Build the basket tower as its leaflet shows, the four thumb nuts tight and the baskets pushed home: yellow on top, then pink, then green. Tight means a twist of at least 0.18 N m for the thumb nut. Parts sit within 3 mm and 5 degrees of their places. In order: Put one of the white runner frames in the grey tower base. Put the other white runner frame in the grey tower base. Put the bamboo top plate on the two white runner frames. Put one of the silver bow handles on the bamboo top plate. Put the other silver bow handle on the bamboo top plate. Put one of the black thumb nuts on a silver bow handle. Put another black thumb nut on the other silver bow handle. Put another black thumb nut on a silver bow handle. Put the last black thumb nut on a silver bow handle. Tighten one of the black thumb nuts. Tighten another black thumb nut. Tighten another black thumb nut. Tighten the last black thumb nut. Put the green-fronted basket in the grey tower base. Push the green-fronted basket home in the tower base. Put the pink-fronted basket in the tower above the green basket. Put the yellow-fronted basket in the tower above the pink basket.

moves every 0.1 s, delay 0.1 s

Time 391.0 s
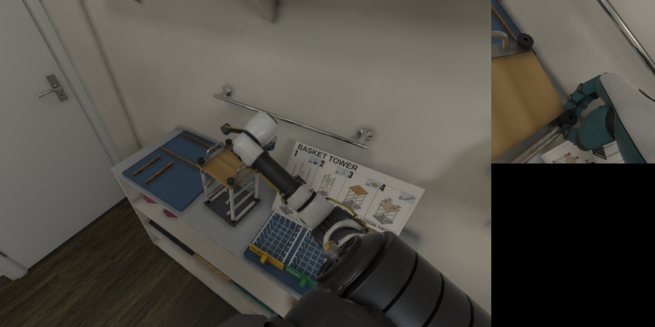C543 R509634400499600500518500598017t514531624i524564625m506563625r490542556l478542551e550615314 E457543

hold
Rt501506498i499498499m500498499
R499498500500496499500t499500500i500501500m500501500
R499498500500477499500t500498500i500502500m500503500
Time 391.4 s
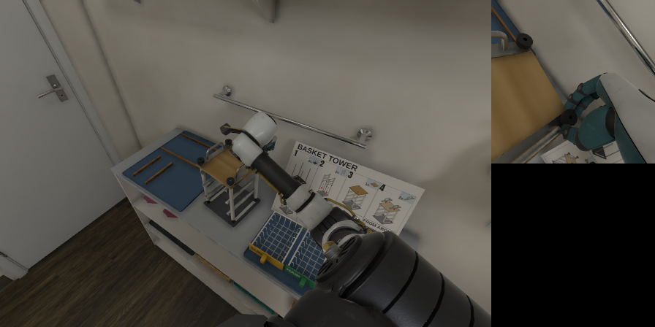C543 R509634400500600500518500598018t514531624i524565625m506563625r490543556l478542551e549616314 E457543

R500498500500457500500t500496500i500504500m500504500
R501498499500448500500i500503500
R500498498499448501500
R499497498499453501500m500501500r500499501l500499501
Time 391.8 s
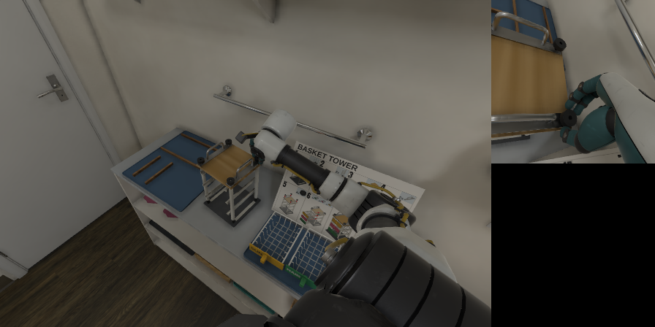C543 R509634400501600500462500592026t514527624i524568625m506567625r490543556l478542551e567603316 E457543

R498497499500457501500m500501500r500500503l500498504
R498498499500461501500t501502500i500498500m501498500r500497510l501498507
R499498500500462501500t501504500i500496500m501496500r500498509l501498508
R500498500500461501500i500496500
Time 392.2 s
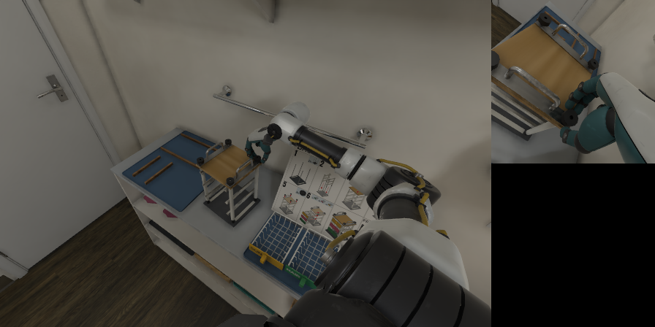C543 R509634400501600500416501555025t515527624i524567625m506567625r490541562l478540556e574590320 E457543

R499498499500461500500t500503500i500496500m500501500
R498498498500472500500t500501500i500499500m500499500
Rt500506499i499497499m500496499r500500499l500500499
R500498498500498500500t501511497i499495498m499494498r500500497l501500497
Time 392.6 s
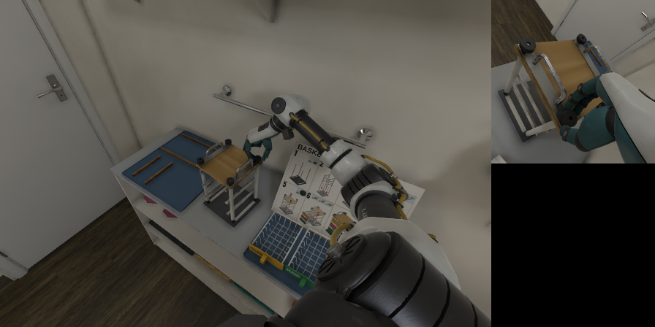C543 R509633400500600500401500513021t515528624i524564625m507565625r490540566l479539560e564593325 E457543

R500498498500502500500t501507498i499497499m500497499
R500498499500513500500t501507498r500500497l501501497
R500498499500528500500t501508498i500497499m500497499r500500497l501500497
R500498498500537500500t501509498i500496499m500496499
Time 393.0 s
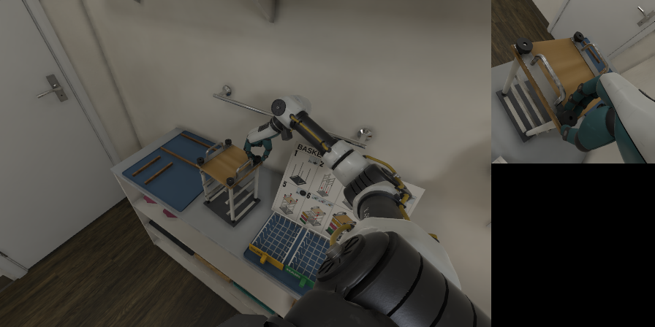C543 R509634400500600500403500525019t515530624i523564625m507563625r490540563l479539556e565593325 E457543

R500498498501539500500r500500497l500500498
R499498498501539500500t501509498i499495499m500495498r500500497l500500498
R499498499500540500500t502510498i499494499m499494498
R498498499500544500500t502511497i499493498m499493497r500501498l500501498
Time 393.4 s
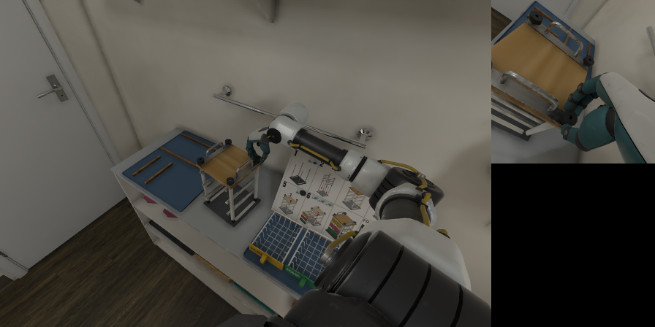C543 R509634400500600500430500572018t514531624i524564625m507564625r490540559l479539553e575589320 E457543

R499498499500550500500t502512496r500501498
R499498499501554500500t502514496i499492498m500493498
R499498500501555500500t502512497i499493498m500494498
R499498499500540499500t500505499i499497499m500498499
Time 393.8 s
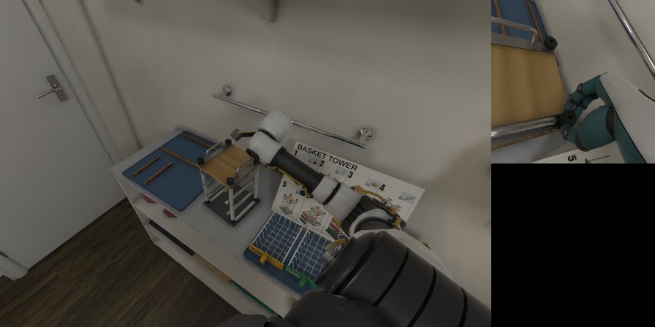C543 R509634400499600500493500600017t515530624i524563625m506562625r491541557l479540552e564606315 E457543

R499498499499516499500t499500500i500501500m500502500r500500501
R500499500500485499500t500498500i500504500m500503500
R501498499500460499500t501497500i500504500m500504500
R501498498500448499500
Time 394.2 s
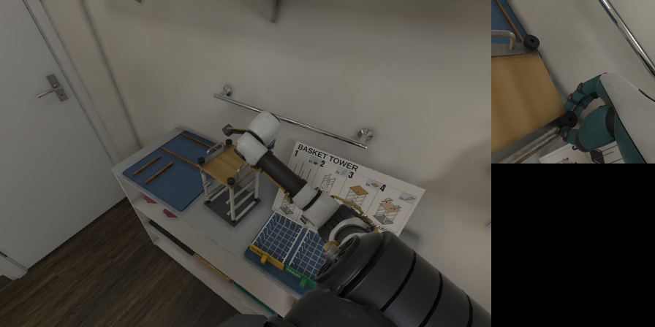C543 R509634400500600501501499600023t514527625i524565625m506564625r491541558l479540552e553614315 E457543

R500498497499448500500
R498498498499452501500t500499500m500501500r500500502l500499502
R497498499500456501500m500501500l500499505
R498498500500459501500
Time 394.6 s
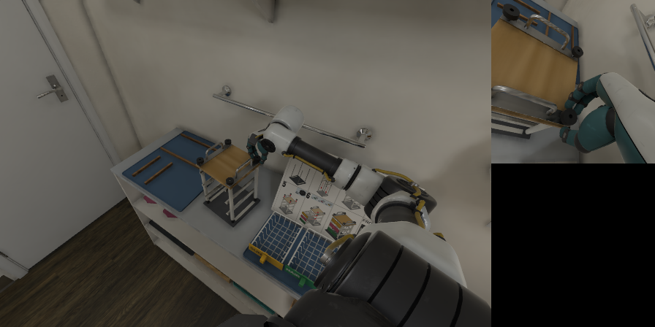C543 R509634400501600500437501578026t515526624i524568625m506567625r491541559l479540553e573594318 E457543

R499498500500461501500t500505500i499496500m500496500r499500507l500500506
R500498500499461501500
R499498499499460501500t500505500i500496500m500496500
R498498498500470501500t500501500i500499500m500500499r500500501
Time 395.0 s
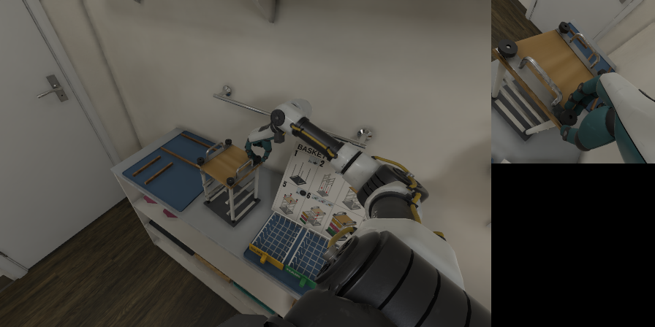C543 R509634400500600500405500533021t515529625i524566625m506565625r490540566l478539559e570591323 E457543

Rt501506498i500497499m500498499r500500499l501500499
Rt501513496i499496498m500496498r500500497l501500497
hold
R500498498500510500500t501509497i499496499r500500497l501500497
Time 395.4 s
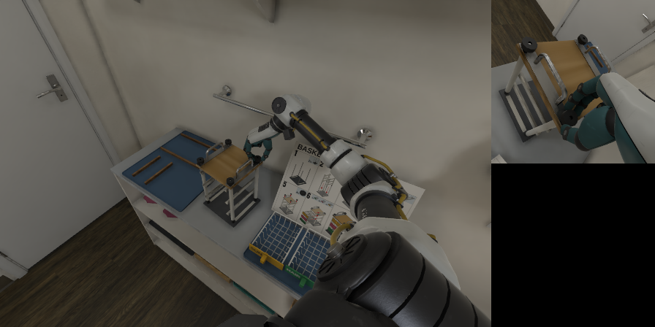C543 R509634400500600500401500514019t515530624i524564625m506564624r490541564l479539558e563593326 E457543

R499498499500525499500t501509498i499495499r500500497l501500497
R500498499500535499500
R499497498501539500500r500500497l500500498
R499497498501539501500i500496499r500501497l500500498
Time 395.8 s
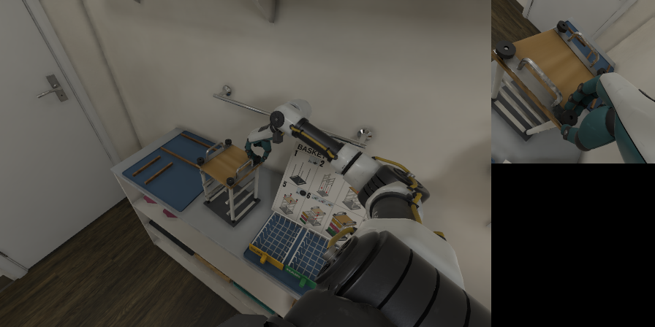C543 R509634400501600500412501548018t515531624i523564625m506564624r490540561l479539555e571591322 E457543

R499498499500540501500
R499498499500543500500t502511497i499494499m500495499r500501497l500501498
R498498499500549500500t502508498i499496499m500496499
R499498500501554500500t502510498i499495499m500495499r500501498
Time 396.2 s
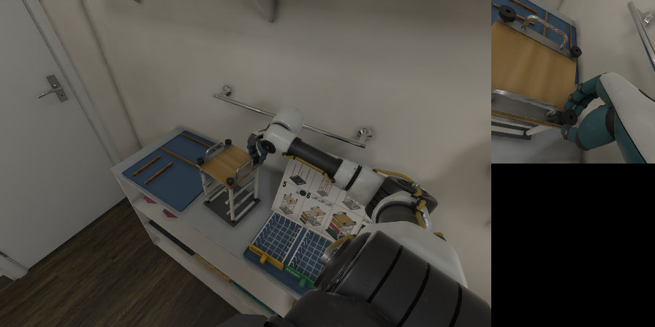C543 R509634399500600500453500588018t514531624i524564625m506564625r490541558l479540552e574594318 E457543

R499498500500556500500t502511497i499494498m500495498l500501499
R499498499500544499500t502514496m500495498r500501499
R498498499500522499500r499501499l500501499
Rt502515495i499493498m499494498
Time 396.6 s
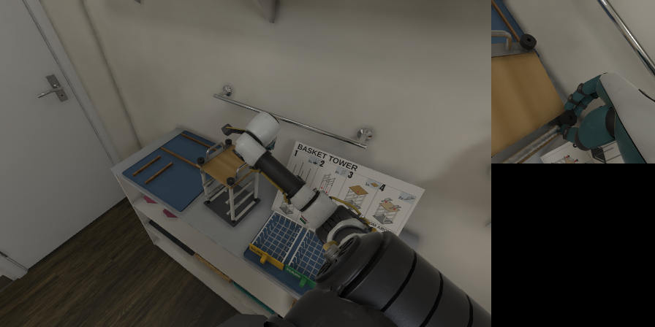C543 R509634400499600501517499599018t515530624i524564625m506563625r490542556l478541551e552614314 E457543

hold
R500498499499500499500r500501500
hold
Rt502513497i499494499m500495499
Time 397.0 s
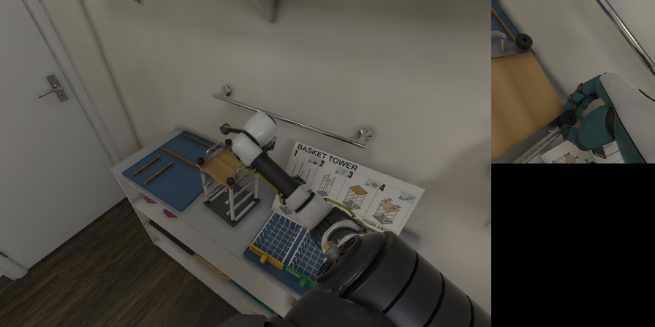C543 R509634400500600500519500598017t515531624i524564625m506562625r490543556l478542551e548616314 E457543

Rt502510498i499495499m500496499
hold
Rt501505499i500498499m500498499
R499498499500499500500t500500499i500500499m500500499
R500498500500485500500t500498500i500502500m500503500
R500498500500463500500t500497500i500504500m500504500
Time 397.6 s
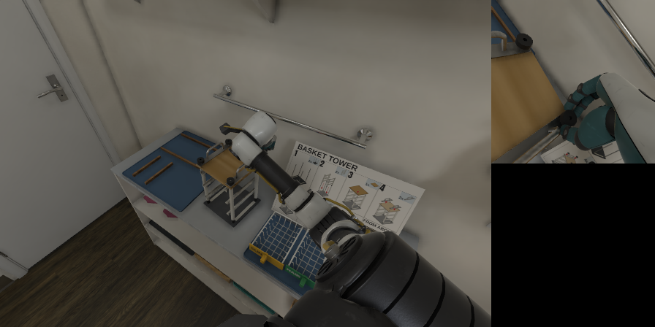C543 R509634400500600500518500598019t515529625i524564625m506563625r490543556l478542551e548616314 E457543

R500498498500450500500
R500498497500448501500i500502500
R499498498500451501500t500499499m500501500r500499502l500499501
R498498499500455501500m500501500r500500504l501497503
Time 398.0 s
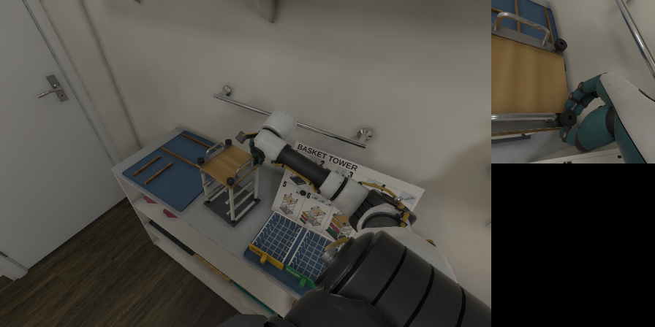C543 R509634400501600500460500592026t515526625i524568625m506567625r490543556l478542551e570600317 E457543

R498498499499460501500t500499500r500499504l501498505
R499498500499461501500t500504500i500496500m501496500r500498508l501499508
R499498500500461501500
R499498500500461501500t500505500i500496500
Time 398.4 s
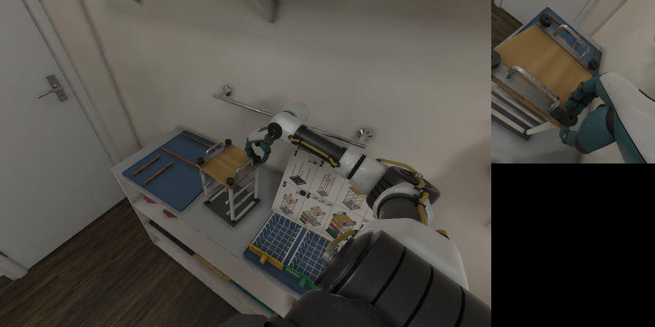C543 R509634400501600500415501553026t515526624i524567625m506567625r490542561l479539556e573590321 E457543

R498498498500467500500t500504500i500496500m500501500
R498498498500482500500t500504499i499499499m500499499
Rt501509498i499497499m499496499r500500498l500500497
Rt501515495i499495498m499493498r500500497l501500497
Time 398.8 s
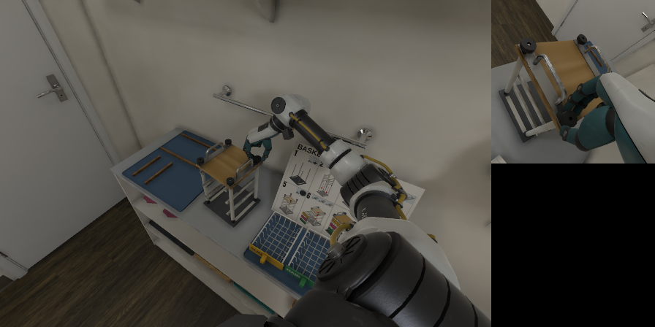C543 R508634400500600500401500514021t515528625i524564625m507565625r490541566l479539560e563593326 E457543

R500498499500508500500t501512497i499495499m500495499
R500498499500522500500t501508498i500497499m500497499r500500497l501501497
R500498499501534500500t501508498r500500497
R499499498501539500500
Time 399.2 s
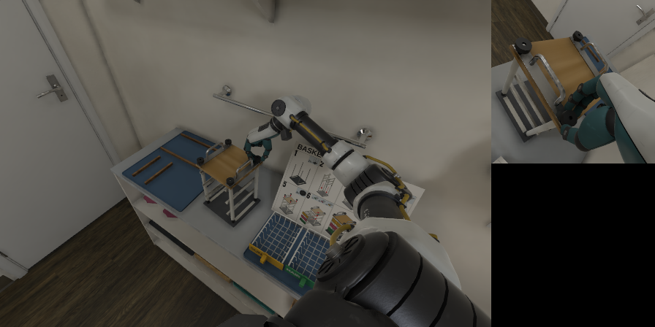C543 R509634400500600499403500526018t515530624i524564625m506563625r490540562l479540557e567592324 E457543

R499498498500539500500t500509497i499495499m500496498r500500497l500500498
R498498499500540500500t501511497m500495498l500500498
R498499499500543500500t501512497i499494499m500494498r500501497l500500498
R499498499500547500500t502513497i499493499m500493498l500501498
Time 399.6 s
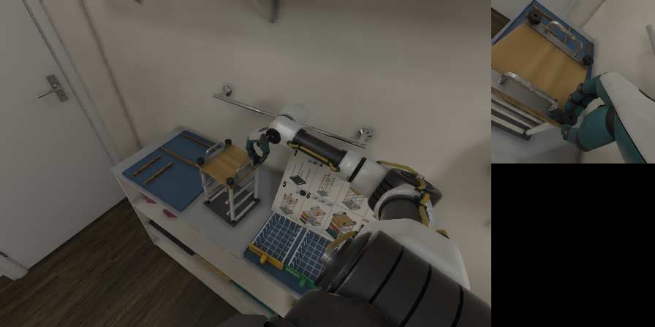C543 R509634400500600500432500573018t514530624i524564625m506564625r490540559l479540554e574591319 E457543

R499498499501552500500t502513496i499494498r500501498
R499499500501555500500r500501499
R499499499500547500500t501507498i499497499m500497499
R498498499499526499500t500501500i500500501m500501500r500500501l500500501
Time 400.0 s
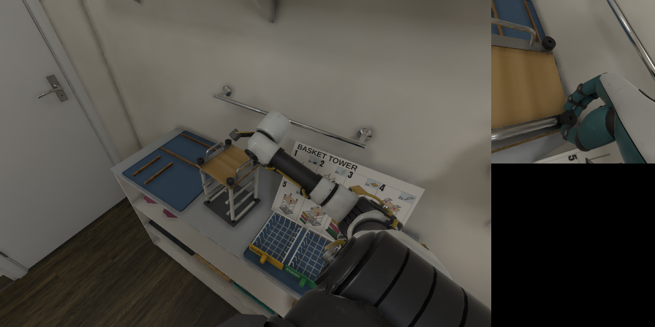C543 R509634400499600501495499600018t515530624i524563625m506562625r490542557l478541552e559610315 E457543

R499498499499498499500t500499500i500503500m500503500
R500499499500469499500t500497500i500504500m500504500
R501499499500451499500i500504500
R501498498499446500500
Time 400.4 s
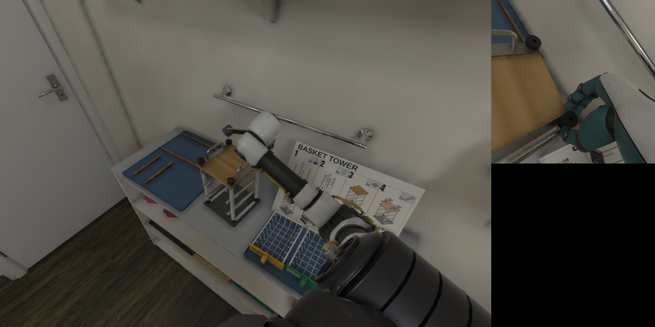C543 R509634400500600501499499600023t514527624i524565625m506565625r490542558l478541553e557612315 E457543

R499498498499449501500m500501500r500499502l500499501
R498497498500454501500t501499500m500501500r500498503l500500502
R498498499500459501500r500497504l501498505
R499498500500461500500t501505500i500494500m500495500r500500507l501498506
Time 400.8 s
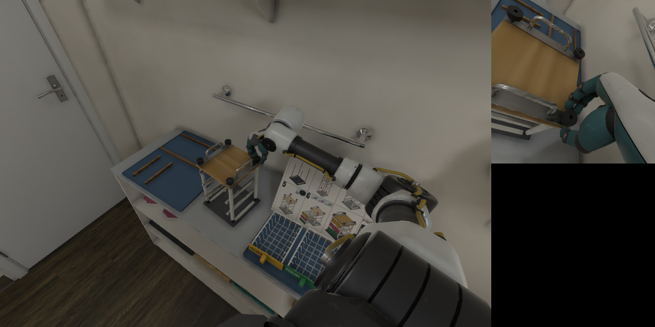C543 R508634399501600500435500576026t514526624i524568626m506568625r490540559l478541554e574592319 E457543

R499498500500460500500t500504500m500495500
R499498500499459500500t500504500i500494500m500495500
R499498499499466501500t500501500i499498499m500499499
R498498498500481501500t500506498i499496498m500498498r500500499l500501499
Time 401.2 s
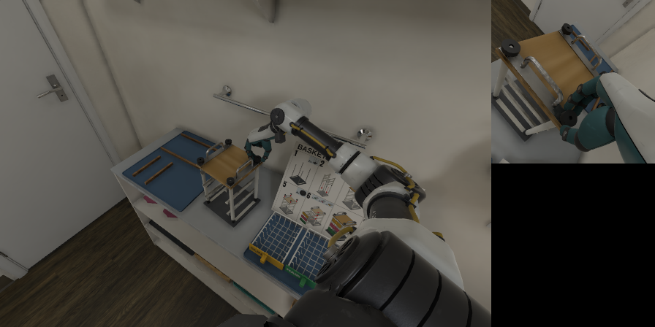C543 R509634400501600500404501529020t515529624i524564626m506564626r490540566l479539559e568592324 E457543

Rt500513496i499494498m500496498r500500497l501500497
Rt500511497i499495499
R500498498500508500500r500500497l501500497
R500498499500523500500r500500497l500500497
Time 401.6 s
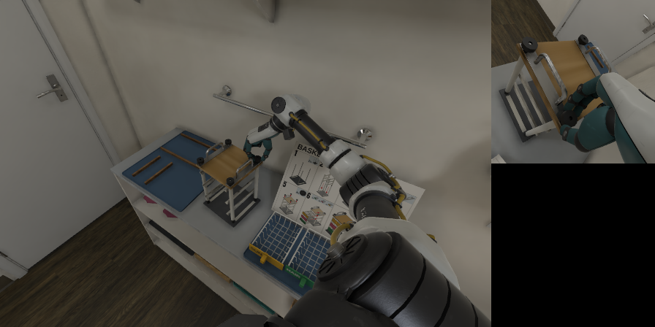C543 R508634400500600500401500513019t515529624i524563625m507563624r491540564l479539557e563593326 E457543

R500498499500534499500
R500498498500539500500r499500497l500500498
R499498498501540501500t501509498r499500497l500501498
R499498499501539501500
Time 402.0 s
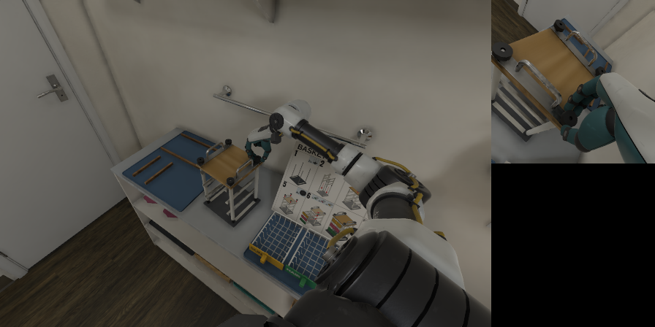C543 R509634400501600500414501551019t514529624i523563626m507563625r490540561l479539554e573590321 E457543

R499498499500542500500t502511497i500494498m499495498r500501497l500501498
R499498499500547500500t502513497m499494498
R499498499500552500500t502509497i499495498m499495498l500501499
R499498500500556500500t502511497r500501499l500501499
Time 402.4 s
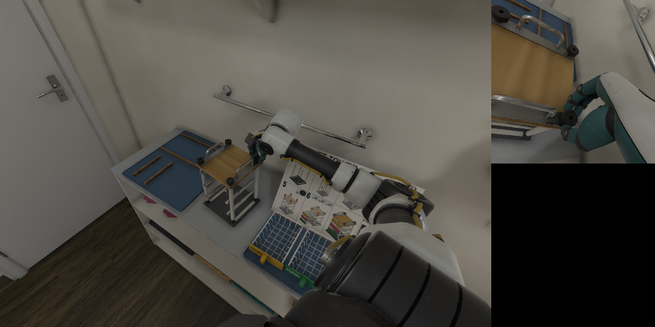C543 R509634400500600500458500591018t514530624i524563625m506563625r490541557l478540552e571598317 E457543

R499498499500548499500t502512496i498494498m500495498
R498498499500526499500t502514496r500502499l500501499
R499498499500509499500
hold
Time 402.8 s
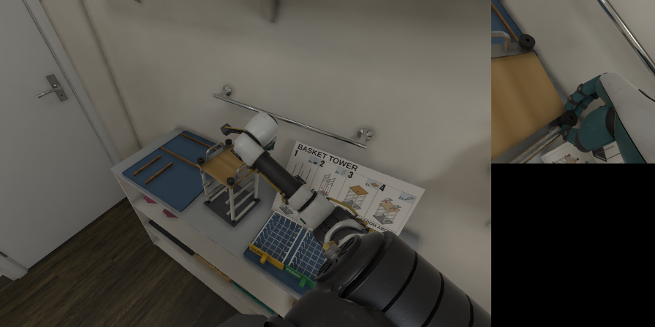C543 R509634400499600500518500598018t514530624i523563625m506563624r490542556l478541551e550615314 E457543

Rm500494498
Rt502509498i500496499m500497499
hold
hold
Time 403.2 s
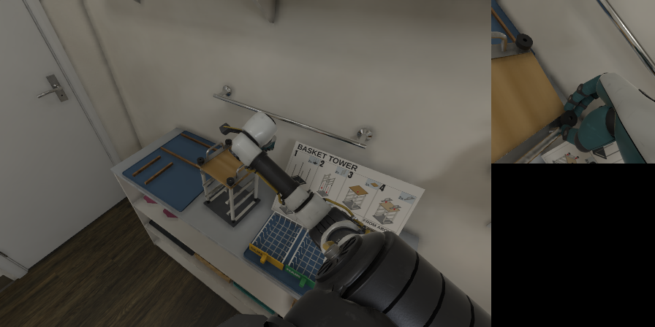C543 R509634400500600500519500598019t515529624i524563625m506563625r490543556l478542550e548616314 E457543

R499497499
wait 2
R499497499500499500500t501505499i499498499m500498499
R499497499500495500500t500501500i500499500m500499500
R500497500500477500500t500498500i500502500m500502500
R500498499500457500500t500497500i500504500m500504500
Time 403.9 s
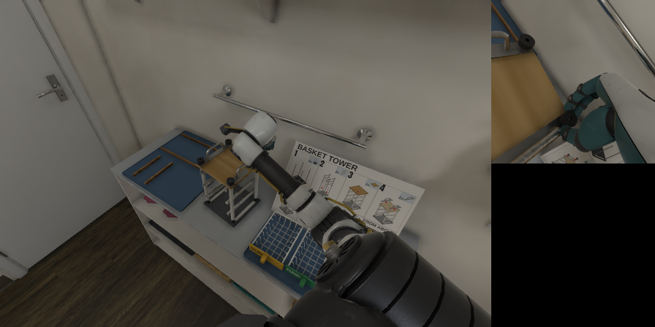C543 R509634400500600500513500599020t515528624i524564625m506563625r490543556l478542550e549615314 E457543

R500498498500447500500
R500498498500447500500
R499498499500452501500i500502500r500498504l501498504
R499498499500456501500i500501500m500501500r500499504l500499503
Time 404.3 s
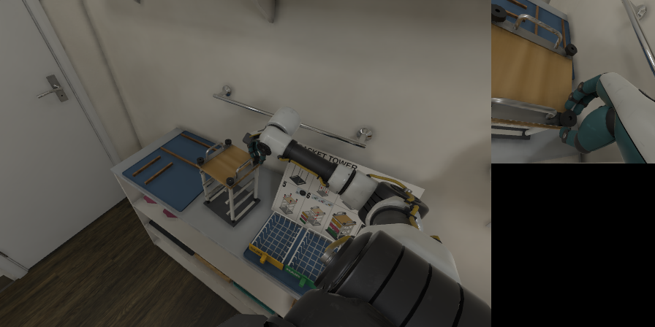C543 R508633400501600500445500584026t515526624i524567625m506567625r490543556l478542551e571598317 E457543

R499499499499459501500t500505500i500495500m500496500r500498509l501498509
R499499500499460500500i500495500r500499507
R499499500500460500500i500495500l501499505
R499498499500463501500t500501500i500499500m500501500
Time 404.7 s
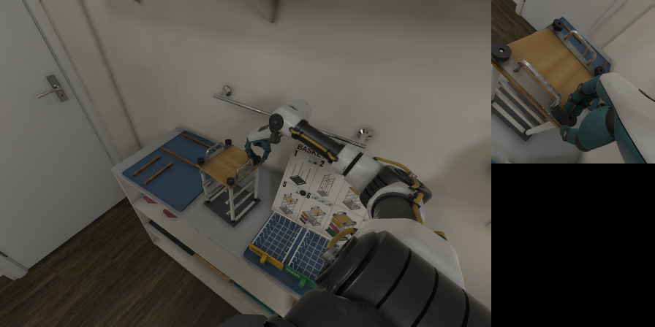C543 R509634400501600500408501540020t515529624i524564625m506564625r490540565l479539559e572591322 E457543

R499498498500477501500t500506498i499498499m500499499r500500499l500500499
Rt500512496i499496498m500496498r500500497l500500497
Rt500515496i499494498m500494498
R499498499500504500500r500500497l501500497
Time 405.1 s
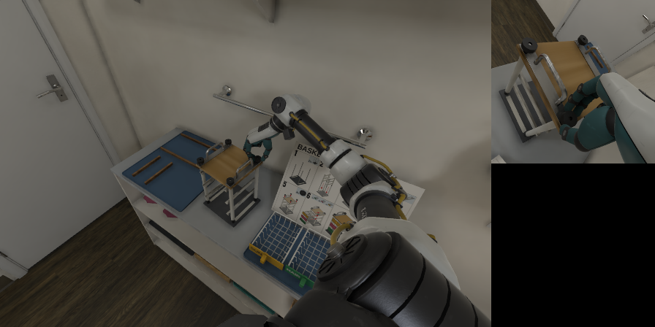C543 R509634400500600500401500513019t516530624i524563625m506564624r490540564l479539558e563593326 E457543

R499498499500518499500r500500497l501501497
R500498499500532499500t500512497m500496499
R500498499500538500500r500500497l500500498
R499498499501539500500t501508498i499497499m500497499r500500497l500500498
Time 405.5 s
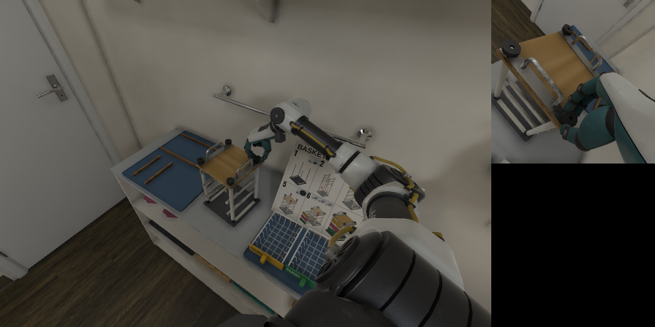C543 R509633400500600500409501542018t515530624i524562625m506564625r490540560l479540555e569591323 E457543

R499498499501539500500l500500498
R499498499500541500500t501509497r500501498l500501498
R499499500500546501500t501510497i499495499m499495498
R499499500501551500500t501512497m499494498r499501499l500501499
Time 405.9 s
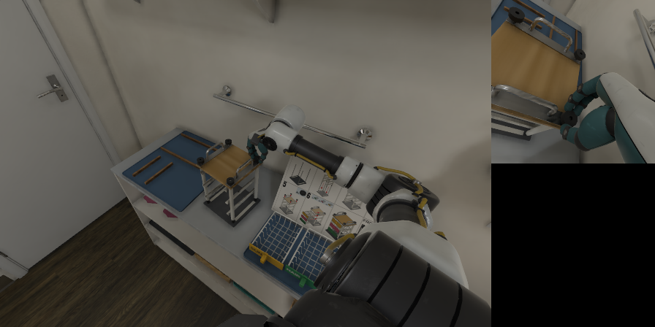C543 R509634400500600499446500584018t516530624i524563625m506564625r491541558l479540552e574593318 E457543

R499498500501555500500i499494499r499501499l500501499
R499498500500551499500t501509498i499496499m500496499
R499498499499532499500t500503499i500499499m500499499r501500500
R500498499500507499500t500499500i500502500m500502500l500499501
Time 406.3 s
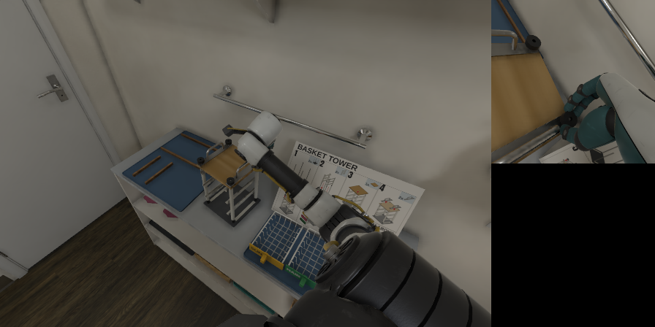C543 R509633400499600500514500599018t515530624i523562625m506564625r490542557l478542551e554613315 E457543

R501499499500477499500t500496500i500504500m500503500
R501498499500455499500m500503500
R501498498500446499500m500502500
R500498498499447501500
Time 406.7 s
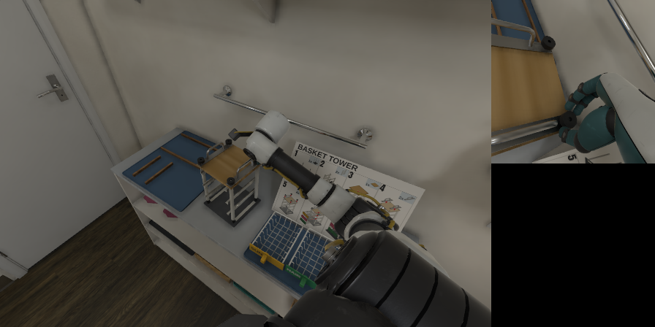C543 R509634400501600500477500597025t516526624i523566625m506567625r491541557l478540552e561608315 E457543

R498498498499451501500i500501500r499499504l501499502
R498497499500457501500
R498498499500460501500t500505500i500496500m501497501r499499508l501499507
R499498500500459501500
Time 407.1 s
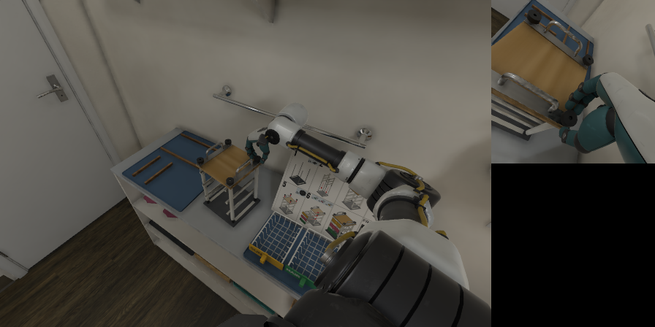C543 R508634400501600500423501563026t515526624i523567625m506567625r490540560l479539554e574591319 E457543

R499498500500459501500t500505500m500496500
R499498499500464501500t500501500i500499500m500500499
R498498498500478500500t500507498i500497499m500498499r500500499l500500499
Rt500512496i499495498m500496498r500500497l500500497
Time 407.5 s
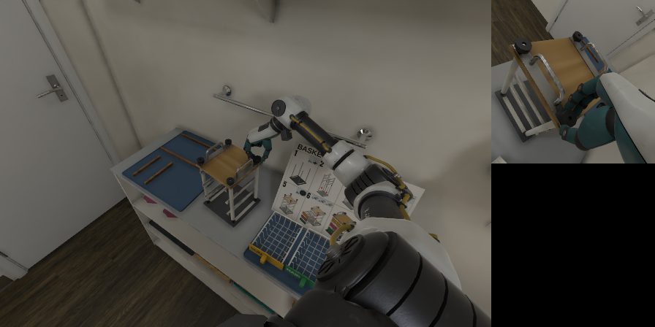C543 R509633400500600500401500516021t516529625i524564625m506564625r490540566l479539559e565593325 E457543

Rt500514495i499495498m500494498
R500498499500506500500t500515496i499494499m500494498r500500497l501500497
R500498499500520500500t500514496r500500497l501501498
R500498499500533500500t500513497i500495499l501501498
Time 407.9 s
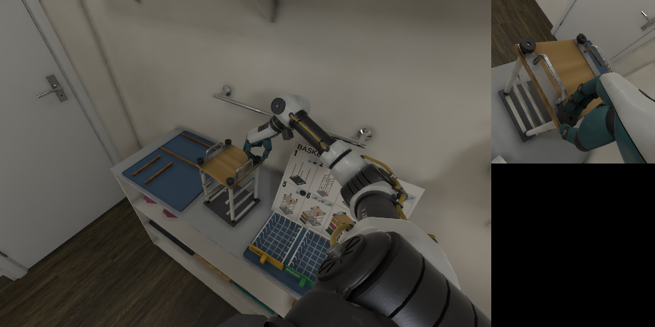C543 R508634400500600500402500519018t516530624i523563625m507563625r490540562l479539556e563593326 E457543

R499498499500538500500t500509498i500497499m499496499r500500497l500500498
R499498499501539500500l500500498
R499498499501539500500t501510497m499495498r500501497l500500498
R499498499500542500500t501511497i499496499l500501498
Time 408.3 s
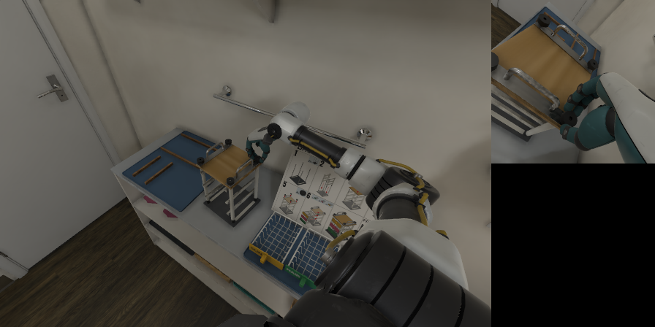C543 R509634400500600500425500566018t516530624i524563625m506564625r490540559l479540553e574590321 E457543

R499499499500547500500t501512497m500494498r500501498
R499498500500551500500t501513496i499494498m500493497r500501499l500501499
R499498500501555500500r500501499l500501499
R499498500500551499500t501514496i499493498m500492497
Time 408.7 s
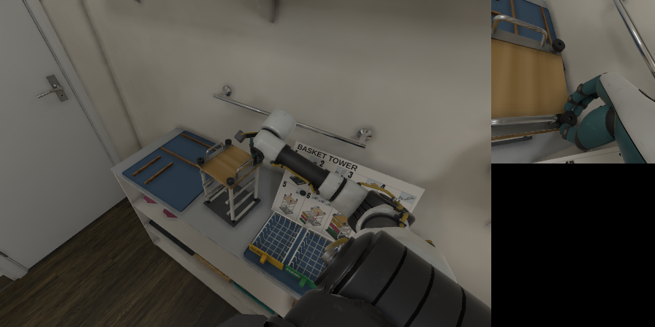C543 R508634400499600500481500598018t516530624i524563625m506564625r490541557l478541552e567603316 E457543

R499498499500531499500i499494499r500501499
hold
hold
Rt502513496i499495498m499493498r499501500
